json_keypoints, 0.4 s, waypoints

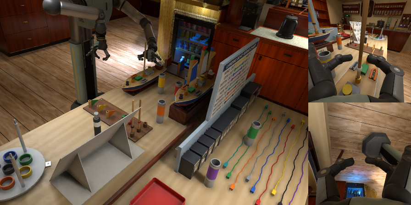R 386 -303 987, -6 1 -100, -99 -14 6, 24, tips 0 -22 129, 23 102 129, 0 20 131, -23 102 129. L 675 -169 1018, 32 -95 -1, -95 -32 0, 32, tips 0 26 129, 23 -102 129, 0 -24 131, -23 -103 129. Base. Camera 1466 -1468 1726, -39 72 -57, 85 51 7
{"right": {"points": [393.1, -304.3, 1107.2, 407.9, -300.3, 986.2, 364.5, -306.3, 988.7], "thumb": [0.0, -21.6, 128.8], "index": [23.0, 102.3, 129.4], "middle": [0.0, 20.0, 130.9], "ring": [-23.0, 102.1, 129.2]}, "left": {"points": [636.1, -55.2, 1018.8, 650.4, -177.1, 1017.8, 699.4, -160.4, 1017.9], "thumb": [0.0, 25.7, 129.2], "index": [23.0, -102.0, 129.3], "middle": [0.0, -23.8, 130.7], "ring": [-23.0, -102.8, 129.0]}, "base": [0.0, 0.0, 0.000]}

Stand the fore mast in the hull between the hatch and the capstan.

{"right": {"points": [392.8, -303.8, 1107.5, 407.8, -299.9, 986.4, 364.2, -305.8, 988.9], "thumb": [0.0, -21.6, 128.4], "index": [23.0, 102.9, 129.5], "middle": [0.0, 19.6, 130.6], "ring": [-23.0, 102.4, 129.0]}, "left": {"points": [626.8, -23.7, 1019.5, 640.0, -145.8, 1018.4, 689.2, -129.5, 1018.4], "thumb": [0.0, 25.9, 129.5], "index": [23.0, -102.6, 128.9], "middle": [0.0, -23.8, 130.5], "ring": [-23.0, -102.7, 129.4]}, "base": [-0.1, 0.0, 0.000]}
